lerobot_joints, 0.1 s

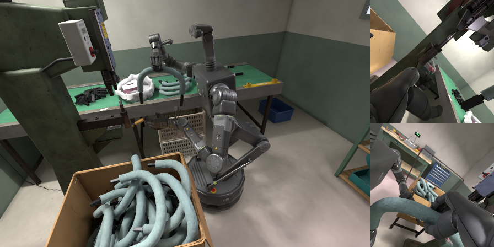R joints 97 59 -40 117 130 -80 -8, 326 -146 1142, 0 30 -95, 15 94 30, 23, tips 16 27 124, 21 65 125, 3 64 125, -13 66 121, -28 90 109. L joints 28 38 -56 134 -30 -43 151, 433 0 909, 38 -92 -3, -92 -38 -2, 52, tips 15 -13 124, 21 -80 125, 4 -80 125, -12 -81 121, -27 -82 109. Torso joints 197. Base. Camera 403 977 1494, -15 -81 -57, -97 22 -7
{"right_j1.pos": 97.4, "right_j2.pos": 59.3, "right_j3.pos": -39.6, "right_j4.pos": 117.1, "right_j5.pos": 129.8, "right_j6.pos": -79.6, "right_j7.pos": -7.6, "right_grip.pos": 24, "right_thumb_x.pos": 15.6, "right_thumb_y.pos": 26.7, "right_thumb_z.pos": 124.2, "right_index_x.pos": 20.8, "right_index_y.pos": 65.0, "right_index_z.pos": 125.1, "right_middle_x.pos": 3.5, "right_middle_y.pos": 64.3, "right_middle_z.pos": 125.0, "right_ring_x.pos": -12.6, "right_ring_y.pos": 66.2, "right_ring_z.pos": 120.9, "right_little_x.pos": -28.0, "right_little_y.pos": 90.2, "right_little_z.pos": 108.9, "left_j1.pos": 27.8, "left_j2.pos": 38.1, "left_j3.pos": -55.9, "left_j4.pos": 134.0, "left_j5.pos": -29.9, "left_j6.pos": -43.5, "left_j7.pos": 151.0, "left_grip.pos": 54, "left_thumb_x.pos": 15.2, "left_thumb_y.pos": -13.1, "left_thumb_z.pos": 124.5, "left_index_x.pos": 20.9, "left_index_y.pos": -79.8, "left_index_z.pos": 125.0, "left_middle_x.pos": 4.3, "left_middle_y.pos": -80.5, "left_middle_z.pos": 125.1, "left_ring_x.pos": -12.1, "left_ring_y.pos": -80.9, "left_ring_z.pos": 121.3, "left_little_x.pos": -27.3, "left_little_y.pos": -82.4, "left_little_z.pos": 108.9, "t1.pos": 197.2, "forward.pos": 0.0, "left.pos": 0.0, "turn_left.pos": 0.0}

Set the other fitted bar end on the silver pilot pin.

{"right_j1.pos": 94.3, "right_j2.pos": 58.2, "right_j3.pos": -36.9, "right_j4.pos": 116.4, "right_j5.pos": 135.3, "right_j6.pos": -81.2, "right_j7.pos": -15.6, "right_grip.pos": 8, "right_thumb_x.pos": 16.0, "right_thumb_y.pos": 35.4, "right_thumb_z.pos": 122.3, "right_index_x.pos": 20.7, "right_index_y.pos": 58.6, "right_index_z.pos": 123.3, "right_middle_x.pos": 3.4, "right_middle_y.pos": 62.3, "right_middle_z.pos": 125.0, "right_ring_x.pos": -12.5, "right_ring_y.pos": 66.7, "right_ring_z.pos": 121.2, "right_little_x.pos": -27.8, "right_little_y.pos": 90.4, "right_little_z.pos": 109.0, "left_j1.pos": 32.5, "left_j2.pos": 37.6, "left_j3.pos": -56.9, "left_j4.pos": 131.1, "left_j5.pos": -20.9, "left_j6.pos": -35.8, "left_j7.pos": 148.1, "left_grip.pos": 54, "left_thumb_x.pos": 15.4, "left_thumb_y.pos": -12.8, "left_thumb_z.pos": 124.5, "left_index_x.pos": 20.8, "left_index_y.pos": -80.0, "left_index_z.pos": 125.0, "left_middle_x.pos": 4.3, "left_middle_y.pos": -80.6, "left_middle_z.pos": 125.1, "left_ring_x.pos": -12.1, "left_ring_y.pos": -81.1, "left_ring_z.pos": 121.4, "left_little_x.pos": -27.3, "left_little_y.pos": -82.6, "left_little_z.pos": 108.9, "t1.pos": 197.1, "forward.pos": 0.0, "left.pos": 0.0, "turn_left.pos": 0.0}
